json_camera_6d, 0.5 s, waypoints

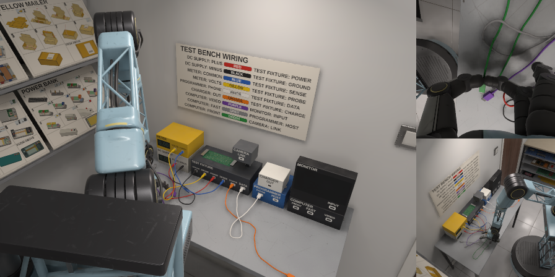R -252 274 1372, 2 79 61, 36 -57 73, 0, tips 0 -15 157, 30 103 172, 0 6 159, -30 107 171. Base. Camera 975, 2 -86 -52
{"arm": {"position": [-0.252, 0.274, 1.372], "rotation": [-0.932, -0.204, 0.300, 0.362, -0.575, 0.734], "gripper": 0.000, "thumb": [0.000, -0.015, 0.157], "index": [0.030, 0.103, 0.172], "middle": [0.000, 0.006, 0.159], "ring": [-0.030, 0.107, 0.171]}, "base": [0.000, 0.000, 0.000]}

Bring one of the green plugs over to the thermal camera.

{"arm": {"position": [-0.252, 0.260, 1.363], "rotation": [-0.932, -0.203, 0.301, 0.362, -0.573, 0.735], "gripper": 0.000, "thumb": [0.000, -0.012, 0.157], "index": [0.030, 0.107, 0.170], "middle": [0.000, 0.003, 0.158], "ring": [-0.030, 0.106, 0.170]}, "base": [0.000, 0.000, 0.000]}
